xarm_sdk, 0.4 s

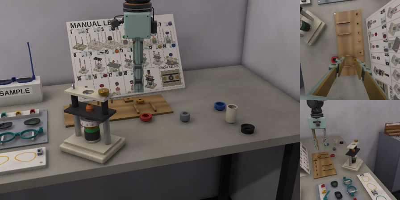R 906 408 100, -2 -1 -100, 66 75 -2, 45. Base. Camera 194 -435 547, 61 67 -42, 74 -67 -1
arm.set_servo_cartesian([905.7, 408.2, 100.1, -178.7, -0.6, 138.9])
arm.set_gripper_position(219)
base.move(0.0, 0.0, 0.0)

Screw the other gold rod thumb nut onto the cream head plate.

arm.set_servo_cartesian([927.1, 424.1, 62.6, -180.0, 0.4, 152.2])
base.move(-0.1, 0.2, 0.0)
